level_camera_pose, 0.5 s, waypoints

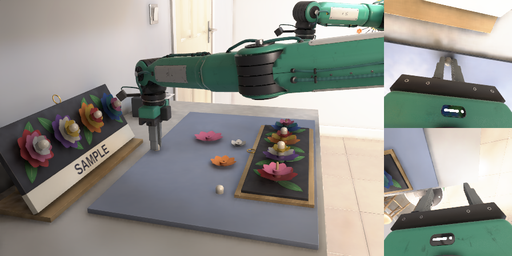R 386 253 1313, 0 100 0, 29 0 96, 72. L -110 389 994, 0 100 0, 29 0 96, 17. Base. Camera 418, -1 33 95, 100 2 0
R596563578500600500529500596072 L473597499500600500529500596017 B500500500

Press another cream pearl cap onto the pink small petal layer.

L488587502500600500529500596000
